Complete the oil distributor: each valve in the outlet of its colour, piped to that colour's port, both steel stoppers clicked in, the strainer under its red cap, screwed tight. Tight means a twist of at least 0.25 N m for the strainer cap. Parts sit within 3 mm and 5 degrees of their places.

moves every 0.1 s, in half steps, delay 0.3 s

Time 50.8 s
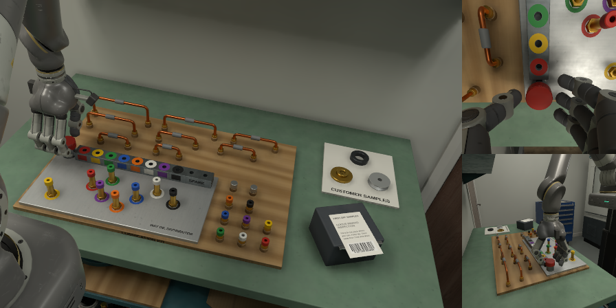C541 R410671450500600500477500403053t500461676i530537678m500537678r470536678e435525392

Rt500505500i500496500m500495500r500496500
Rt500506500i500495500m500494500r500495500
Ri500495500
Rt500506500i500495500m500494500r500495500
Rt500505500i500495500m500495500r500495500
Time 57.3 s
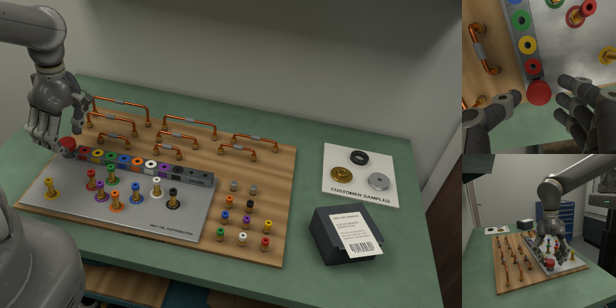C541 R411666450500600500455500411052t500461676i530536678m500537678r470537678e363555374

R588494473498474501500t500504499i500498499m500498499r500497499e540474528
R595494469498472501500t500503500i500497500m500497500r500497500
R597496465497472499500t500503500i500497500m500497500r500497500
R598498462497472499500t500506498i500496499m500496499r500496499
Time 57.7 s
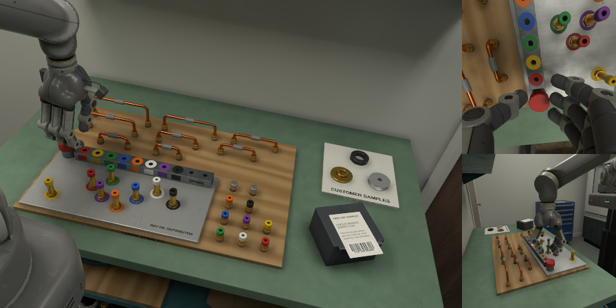C541 R423662446500600500467500406034t500470676i530527678m500528678r470528678e369548378

R599500460498472501500t500502500i500498500m500498500r500498500
R597498461498472501500t500502500
R596498459499472498500t500505499i500497499m500497499r500497499
R594498455499470498500t500500501i500499500m500499500r500499500
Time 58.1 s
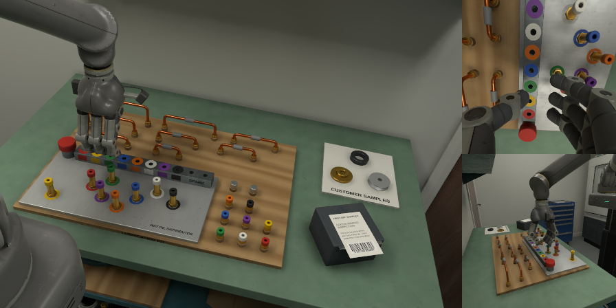C541 R442662439500600498486498401028t500473675i530525678m500525678r470525678e378543383

R594498455497470499500t500504499i500497499m500497499r500497499e564484525
R593500454497472499500t500498501i500501501m500501501r500501501
R593500454499472498500
R592500452499472498500
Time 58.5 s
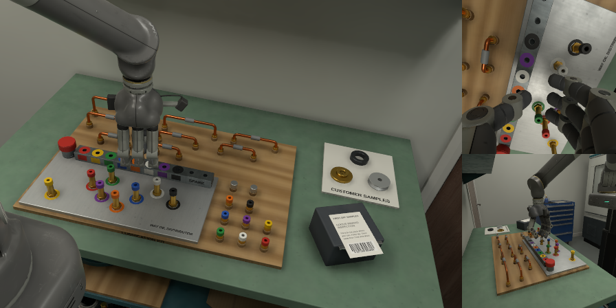C541 R466661428500600497512497401022t500477675i530522677m500522677r470522677e397536391

R590502448497472499500
R590508448497472499500
R590510448499472498500
R589512447499470498500
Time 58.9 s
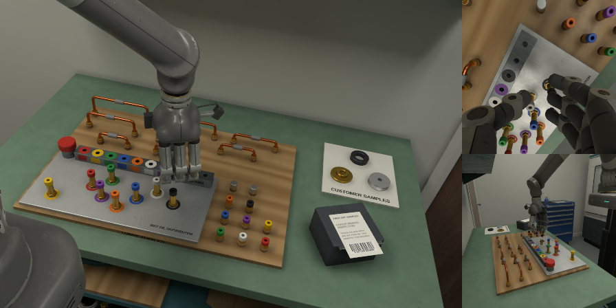C541 R484661419501600496531496405024t500476675i530522678m500523678r470522678e410533394

R587512443499470498500
R586512444499472498500
R585512442499474498500e579504498
R581510444499474498500
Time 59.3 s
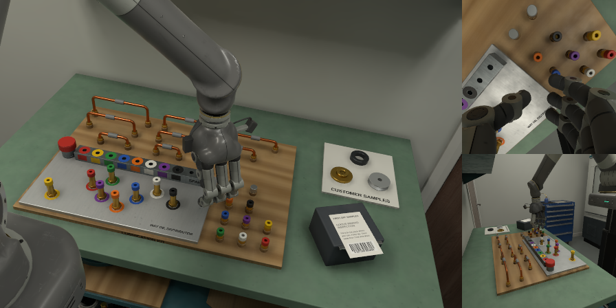C541 R507664406503600495554495416024t500475675i530523678m500523678r470522678e434531396

R572510449499476498500
R557512458499480498500
R542516468499486498500
R524516482499492498500
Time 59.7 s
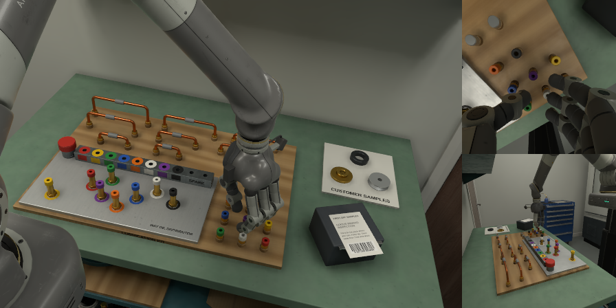C541 R526667393504600495570494429024t500475675i530523678m500523678r470522678e451532394

R511514492
R503508496
hold
R500500500
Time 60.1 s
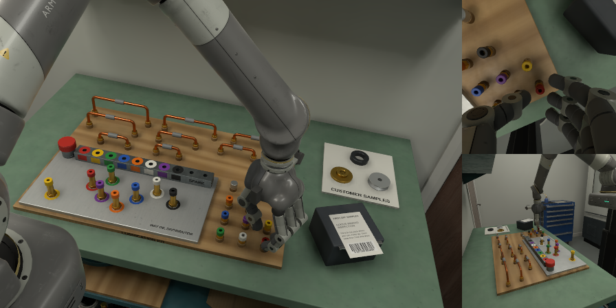C541 R534670387505600495577493436024t500475675i530523678m500523678r470522678e459533394

hold
R500502500
R498508501500498500500
R496514502
R498518501
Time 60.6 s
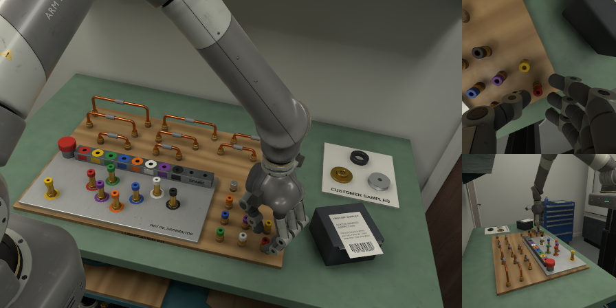C541 R534671387505600495577493436024t500475675i530523678m500523678r470522678e459534394

R500520500
R500520500
R500514500
R500506500
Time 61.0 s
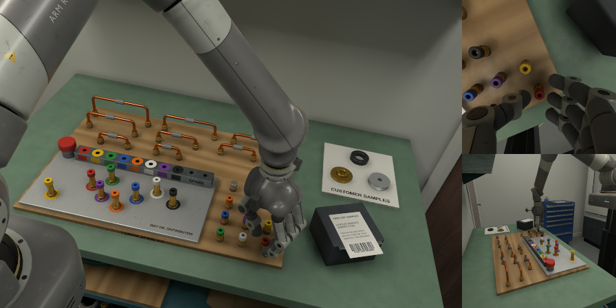C541 R534674387505600495577493437024t500475675i530523678m500523678r470522678e460535394

hold
hold
Rt500504500i500495500m500495500r500495500
hold
Ri500495500m500495500r500494500
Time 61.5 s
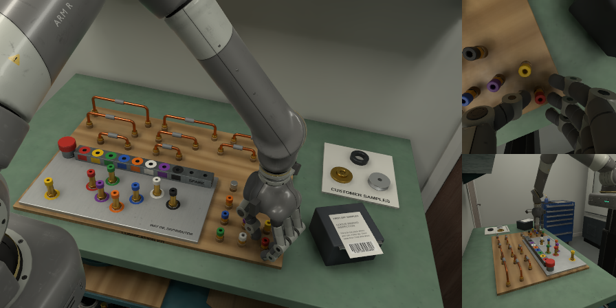C541 R533677387505600495577493437024t500475675i530523678m500523678r470522678e461537395

Rt500504501i500495500m500495500r500494500
Rt500504501i500495500m500495500r500494500
Rt500504500i500495500m500495500r500494500
Rt500500499i500495500m500500499r500494500
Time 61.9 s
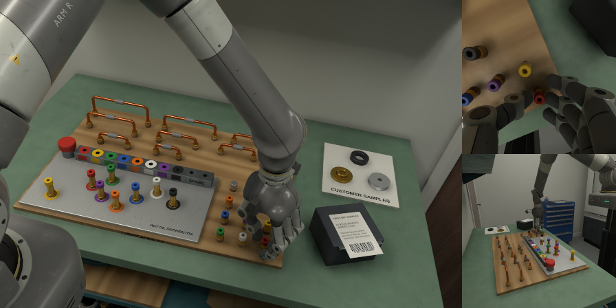C541 R533677387505600495577493437016t500479675i530518678m500518678r470517678e461537395

R500502500t500499499i500495500m500500499r500494500
Ri500495500
Rt500502500i500499500m500498500r500499500
Rt500505499i500499499m500496499r500499499
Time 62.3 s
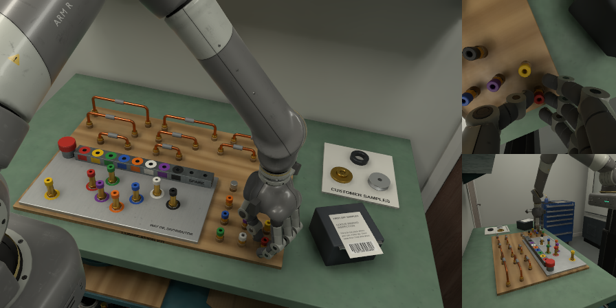C541 R534677387505600495577493437014t500480676i530511678m500518678r470510679e461537395

hold
R500494500m500496499r500499499
R500486500
R500474500m500495499
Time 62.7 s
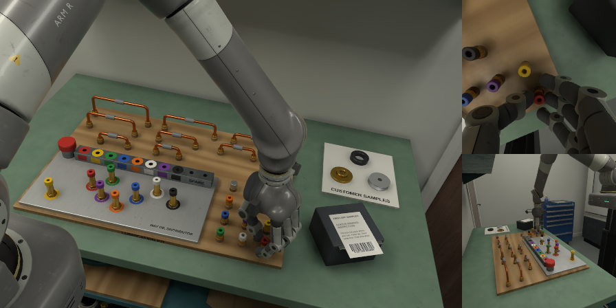C541 R534677387505600495577493437012t500482676i530509678m500517678r470507678e461537395

R498464501
R487462509500496500500
R472466520500490500500
R452474533500482500500
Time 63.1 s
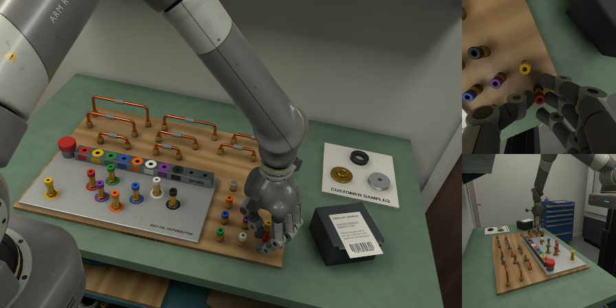C541 R534673387506600495577493437012t500482676i530509677m500518679r470507677e460535394

R435480547500474500500
R422482554500470500500e434476495
R415482558498468501500
R411486558498468501500
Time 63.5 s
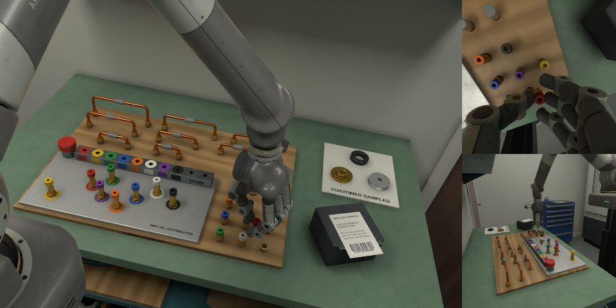C541 R524666395506600496585493448012t500482676i530509677m500517679r470507677e449527392

R411488558501468502500
R412490555501466502500
R411488553500466500500
R408490553500468500500
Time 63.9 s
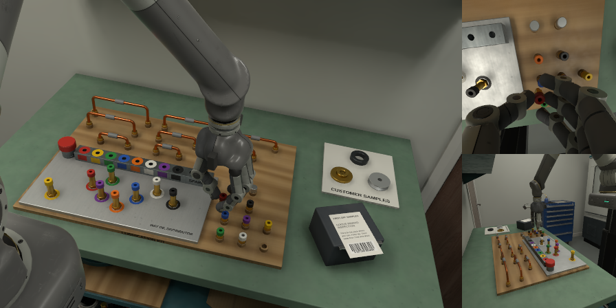C541 R507663406507600498594493467012t500482676i530509677m500517679r470507677e437523390

R406490554498468501500
R409490550498466501500
R406492549501466502500
R405498547501468502500e451498486
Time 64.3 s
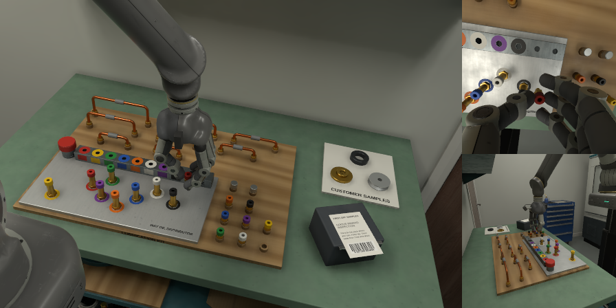C541 R486660418507600499599493492012t500482676i530509677m500517679r470507677e425518386

R407504546500468500500e450506491
R404508546500466500500e457506492
R404506546501466502500e461506492
R405506543501468502500
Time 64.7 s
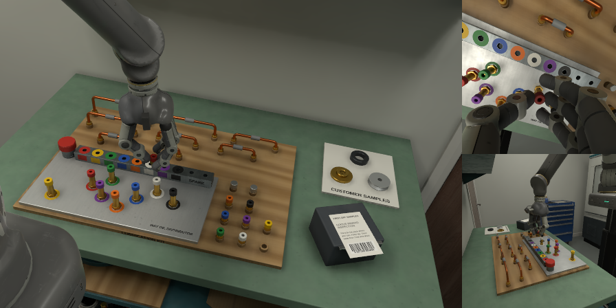C541 R463659430507600501597493521012t500482676i530509677m500517679r470507677e410518382

R403506539501468502500
R406506537500468500500
R410506535500470500500
R422510529501474502500
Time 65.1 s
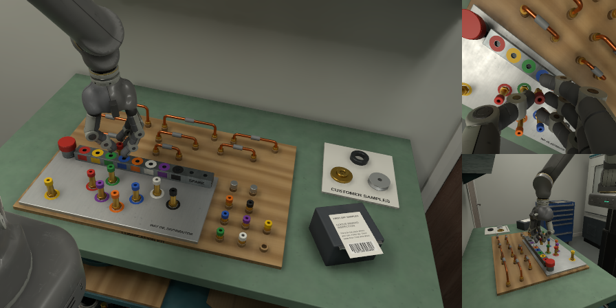C541 R441661440506600503589493546012t500482676i530509677m500517679r470507677e401519381

R439514522501480502500
R465516515500486500500
R481518508
R492514502
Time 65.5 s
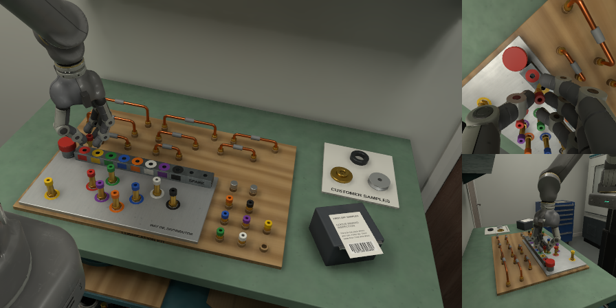C541 R425663446505600504579493561012t500482676i530509677m500517679r470507677e396522380

hold
R502500499
hold
hold
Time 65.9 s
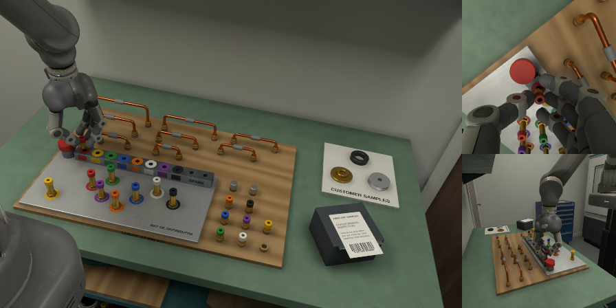C541 R421666447505600504576493565012t500482676i530509677m500517679r470507677e394525381

R500504500503498496500
R500508500505498493500
R499510498504500495500
R500510500m500494498
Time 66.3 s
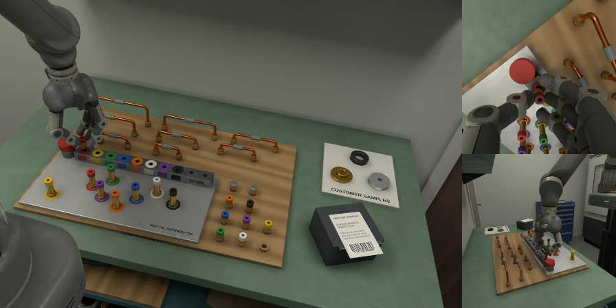C541 R421666447506600505576492565012t500482676i530509677m500517679r470507677e393525381

R502508499
R502506499
hold
hold
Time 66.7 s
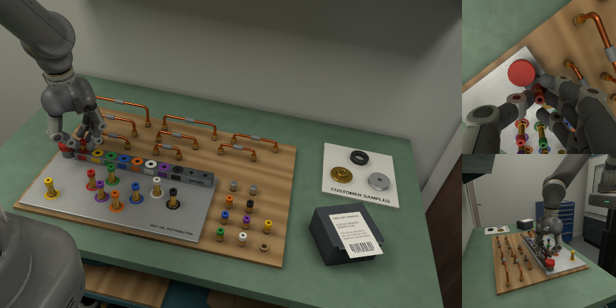C541 R421669447508599507575489565012t500482676i530509677m500517679r470507677e392526381

hold
hold
R500504500
R500508500
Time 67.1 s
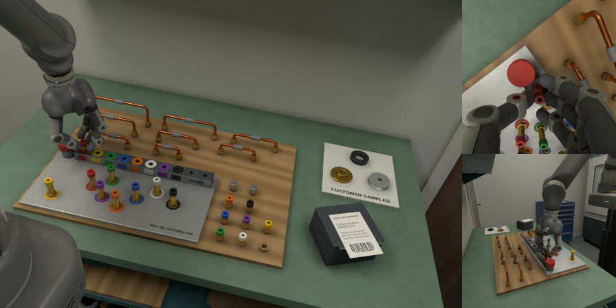C541 R421669447508599507575489565012t500482676i530509677m500517679r470507677e392526382

R500508500
R500506500t500502500m500496498
Rt500501500m500499500
Rt500499500i500501500m500501500r500501500
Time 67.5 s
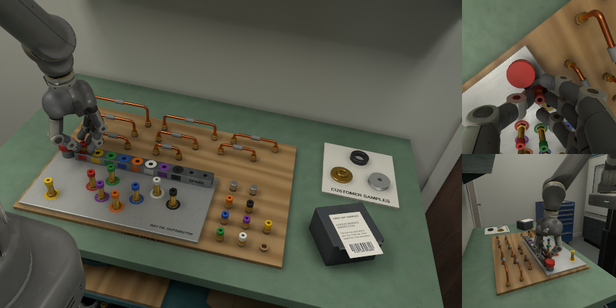C541 R421670447508599507575489565012t500482676i530509677m500517679r470507677e392527382

Rt500498499i500503500m500502500r500503500
Rt500496500i500504500m500503500r500504500
Rt500495500i500505500m500504500r500505500
Rt500494500i500511500m500506499r500513500
